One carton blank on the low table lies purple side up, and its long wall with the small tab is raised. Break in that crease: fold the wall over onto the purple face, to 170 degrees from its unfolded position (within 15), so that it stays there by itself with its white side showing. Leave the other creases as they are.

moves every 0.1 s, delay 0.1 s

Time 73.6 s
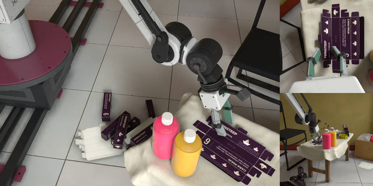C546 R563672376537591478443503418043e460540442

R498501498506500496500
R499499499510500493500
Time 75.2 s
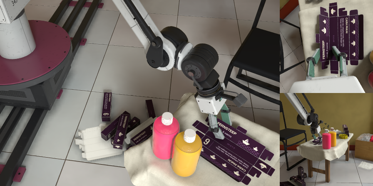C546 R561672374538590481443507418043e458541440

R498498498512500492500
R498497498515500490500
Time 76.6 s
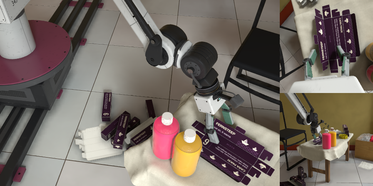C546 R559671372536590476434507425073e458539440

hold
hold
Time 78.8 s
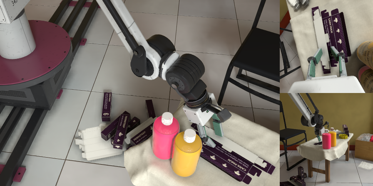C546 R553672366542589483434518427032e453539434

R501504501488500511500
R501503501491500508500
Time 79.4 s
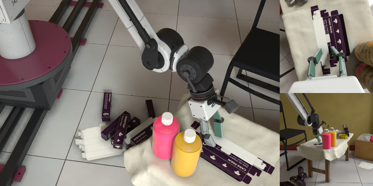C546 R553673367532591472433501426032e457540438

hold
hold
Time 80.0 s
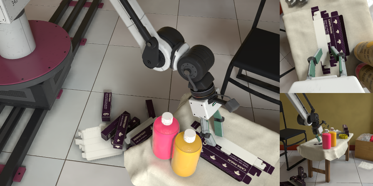C546 R553672367531591472433500426035e457539439

R507461507500500500540
R510456512500500500540
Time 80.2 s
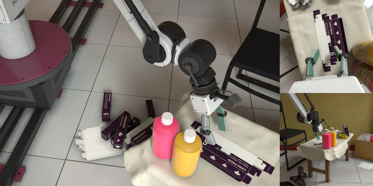C546 R554667367531591472433500426060e457536439

R513455515500500500540
R515458517500500500540
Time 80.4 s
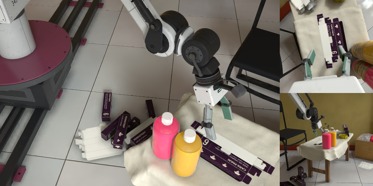C546 R556659369531591472433500425088e456530441

R515466516500500500531
R513474514
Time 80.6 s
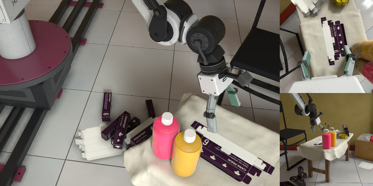C546 R558652372531591472433500426117e456525443

R508485509
hold
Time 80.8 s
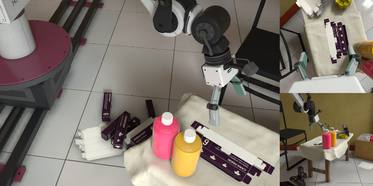C546 R560648374531591472433500425126e456522445

hold
hold
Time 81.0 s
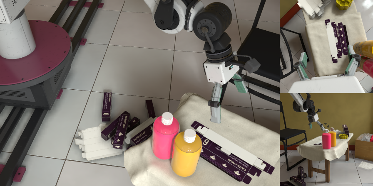C546 R561647375531591472433500426126e456521446

hold
hold
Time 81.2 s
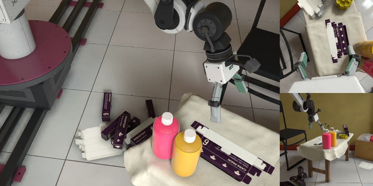C546 R561647375531591472433500426126e456521446

hold
hold
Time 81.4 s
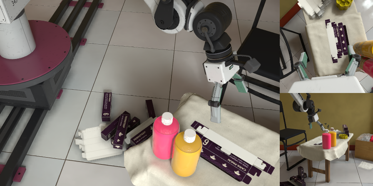C546 R561647375531591472433500425126e456521446

hold
hold
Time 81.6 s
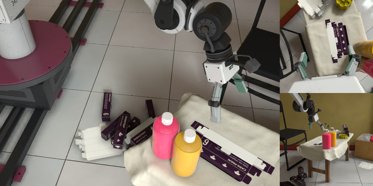C546 R561647375531591472433500425126e456521446

done
